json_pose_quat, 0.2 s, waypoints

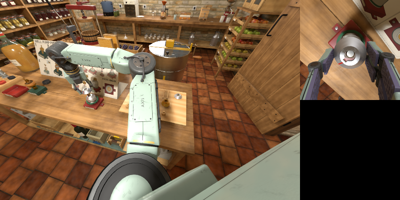R 808 164 137, 17 4 -98, 17 -98 -1, 56. Base. Head -22 48. Camera 229 -30 557, 62 -25 -74, -38 -93 0
{"arm": {"position": [0.808, 0.164, 0.137], "rotation": [0.013, -0.992, -0.087, -0.088], "gripper": 0.056}, "base": [0.000, 0.000, 0.000], "head": [-0.389, 0.838]}

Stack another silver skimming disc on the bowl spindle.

{"arm": {"position": [0.809, 0.164, 0.121], "rotation": [0.013, -0.992, -0.086, -0.088], "gripper": 0.051}, "head": [-0.387, 0.838]}
